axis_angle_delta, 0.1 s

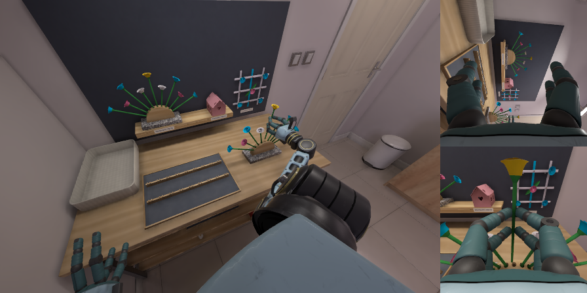R 343 -693 239, 91 -41 0, -41 -91 0, 2, tips 18 -9 131, 19 10 131, -19 9 131, -19 -11 131. L 397 70 197, 89 -46 6, -2 8 100, 112, tips 19 66 131, 19 -66 131, -19 -66 131, -19 66 131. Base. Head -47 43. Camera 107 -62 652, 50 -53 -69, -73 -68 0

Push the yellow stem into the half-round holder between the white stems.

right position: 0.1 0.1 -1.3; rotation: -1.00 0.06 0.00 2.2; gripper: 0.0; thumb: 0.0 0.3 -0.1; index: 0.0 -0.4 -0.2; middle: 0.0 -0.3 -0.1; ring: 0.0 0.2 0.0
left position: 0.0 0.0 0.0
base: 0.0 0.0 0.0
head: 0.1 0.0
